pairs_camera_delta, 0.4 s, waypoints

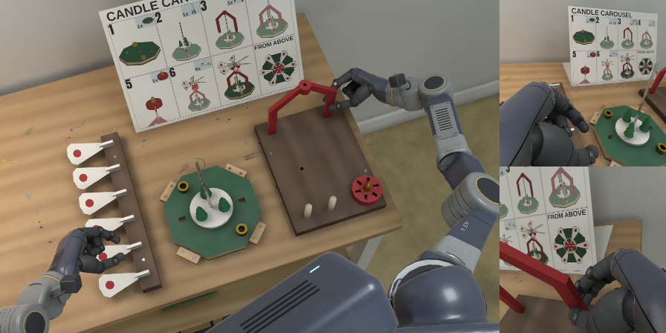R 186 -145 1462, -76 49 42, -32 -85 42, 5, tips 15 36 124, 24 56 126, 7 56 125, -10 41 58, -22 40 53. L -245 150 1181, 66 5 75, 32 89 -34, 8, tips 15 -31 124, 16 -63 125, 6 -44 75, -10 -40 66, -21 -39 60. Base. Camera 1307, -1 -44 -90

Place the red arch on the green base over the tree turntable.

R: position x=+0 y=-6 z=-12 rotation rx=-0.8 ry=-2.1 rz=+1.1 grip=-5 thumb thumb_x=+2 thumb_y=+16 thumb_z=-5 index index_x=-1 index_y=-7 index_z=-3 middle middle_x=-1 middle_y=-7 middle_z=-4 ring ring_x=+0 ring_y=+1 ring_z=-2 little little_x=+0 little_y=+1 little_z=-2 | L: position x=+0 y=+0 z=+0 grip=+1 thumb thumb_x=+0 thumb_y=+0 thumb_z=+0 index index_x=-1 index_y=+0 index_z=+1 middle middle_x=+0 middle_y=+0 middle_z=+0 ring ring_x=+0 ring_y=+0 ring_z=+0 little little_x=+0 little_y=+0 little_z=+1 | base forward=+0 left=+0 turn_left=+0.0
